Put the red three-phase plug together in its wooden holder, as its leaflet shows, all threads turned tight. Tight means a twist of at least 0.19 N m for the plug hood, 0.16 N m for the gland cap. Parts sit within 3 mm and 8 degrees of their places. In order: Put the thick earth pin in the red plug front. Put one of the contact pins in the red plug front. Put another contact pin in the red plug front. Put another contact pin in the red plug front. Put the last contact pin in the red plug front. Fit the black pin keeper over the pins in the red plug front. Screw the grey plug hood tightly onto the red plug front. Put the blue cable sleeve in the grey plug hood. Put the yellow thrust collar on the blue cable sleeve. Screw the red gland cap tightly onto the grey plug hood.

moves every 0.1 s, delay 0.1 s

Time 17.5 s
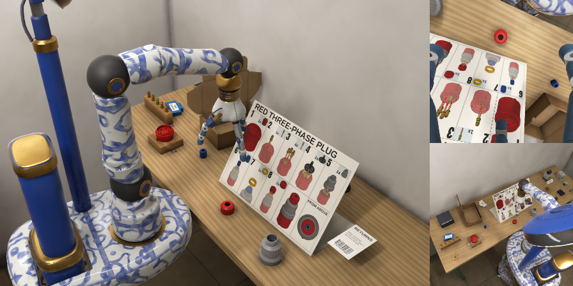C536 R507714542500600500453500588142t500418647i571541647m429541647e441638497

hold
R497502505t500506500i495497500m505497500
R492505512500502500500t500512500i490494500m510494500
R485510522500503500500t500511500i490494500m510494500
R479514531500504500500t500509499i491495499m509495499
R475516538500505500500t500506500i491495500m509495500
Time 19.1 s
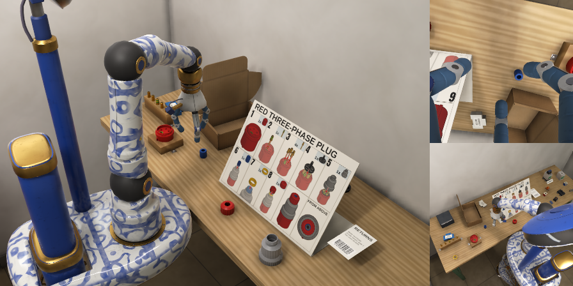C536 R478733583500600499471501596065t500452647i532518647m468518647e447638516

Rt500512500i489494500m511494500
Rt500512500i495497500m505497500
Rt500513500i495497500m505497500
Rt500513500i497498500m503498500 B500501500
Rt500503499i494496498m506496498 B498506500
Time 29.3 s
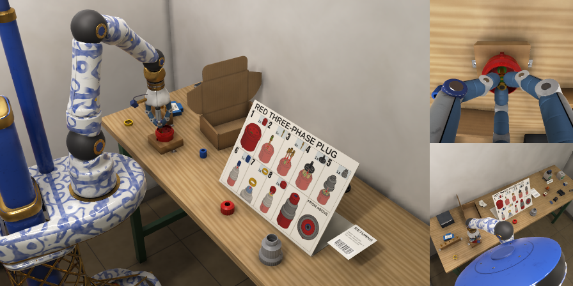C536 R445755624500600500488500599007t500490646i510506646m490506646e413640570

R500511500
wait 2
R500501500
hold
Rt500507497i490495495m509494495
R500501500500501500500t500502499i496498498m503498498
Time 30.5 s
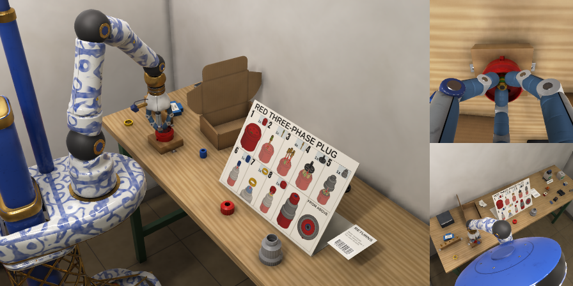C536 R445758624500600500489500599011t500488646i512507646m488507646e415641573

R501475508500504500500i504502500
R501476519500511500500
R502486534500521500500t500498500e501505518
R503497545500528500500t500499501
R503501551501531500500
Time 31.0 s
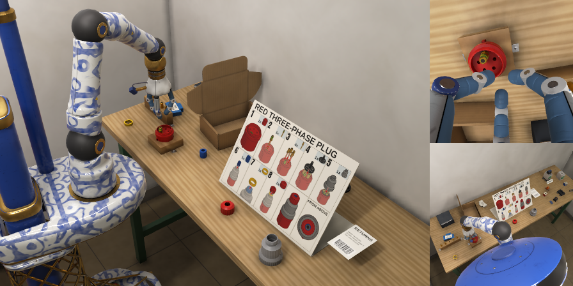C536 R446748635500600499512501599021t500482646i516509646m484509647e413641573

R504502550501532500500
R503504547501530500500
R503507543501526499500
R502517527501517499500
R501525512501508500500
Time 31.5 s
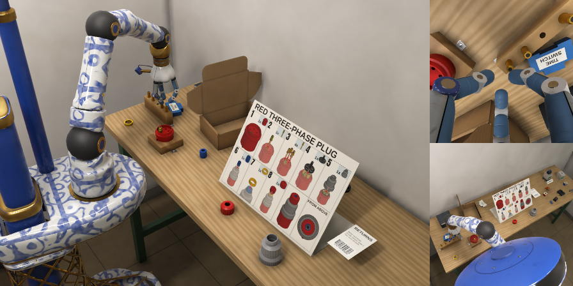C536 R446751660500600499561501579022t500481647i516509646m484509647e416650594

R501523504501503500500
R501517501
R500509499
hold
hold
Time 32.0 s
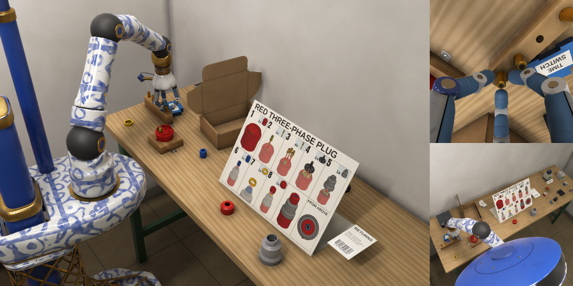C536 R447760662500600499565500576022t500481647i516509646m484509647e418655600

hold
Rt500506500i496498500m504498500
hold
Rt500506500i496498500m504497500
Rt500506500i496497500m504497500
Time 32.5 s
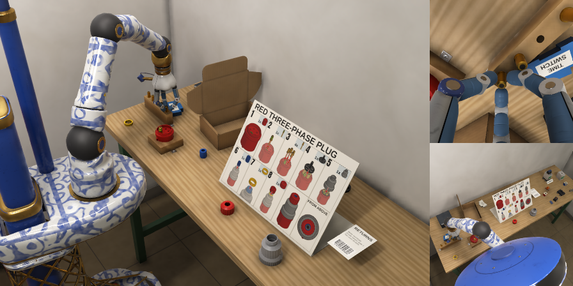C536 R447760662500600500565500576014t500486647i513508647m487508647e418655600

Rt500506500i496497500m504497500
Rt500501500i498499500m505498500
Rt500504498i497498498m503498498
Rt500508496i492495495m508496495
Rt500512494i487493492m512493492
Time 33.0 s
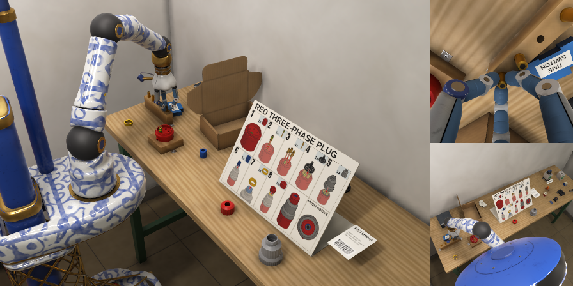C536 R447760662500600500565500576009t500489647i512507647m489506647e417655600

Rt500509495i490494494m510495494
R500495500m509495495
R500485500
R500474500
R500465500
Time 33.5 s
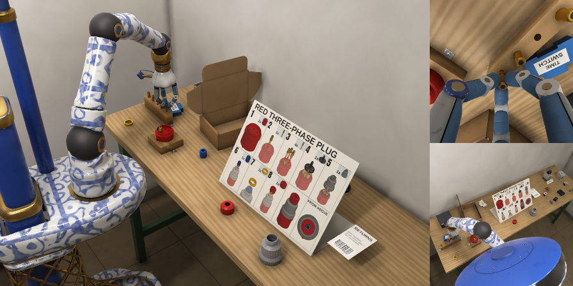C536 R447756662500600500565500576007t500490647i511507646m490506646e417654599

R501462496
R502463488t500509496i489493494m510494494
R504472477t500510495i488492493m512493493
R507487464t500511494i486492492m513492492
R508497458
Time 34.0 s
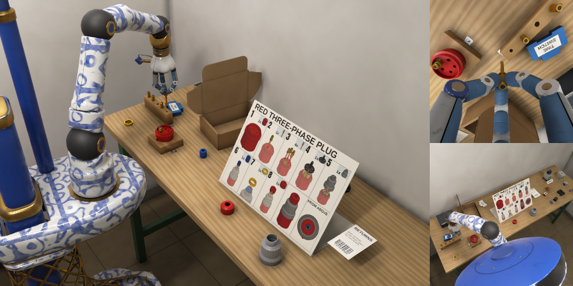C536 R448738654500600500565500576007t500490647i511506646m490506646e415647588

R508499458
R507499465
R505500475
R503500485
R501500494t500508497i491494495m509495495
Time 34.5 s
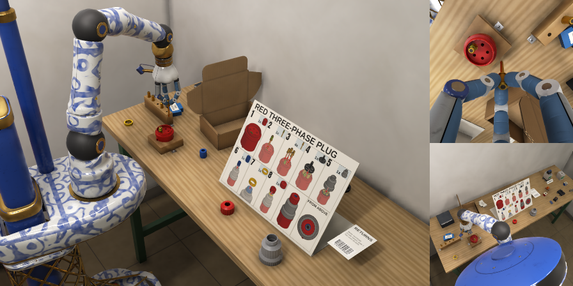C536 R452738636500600500565499576007t500491646i511507646m490506646e413641574

R500500499
Rt500508496
hold
R498499495
R496500486
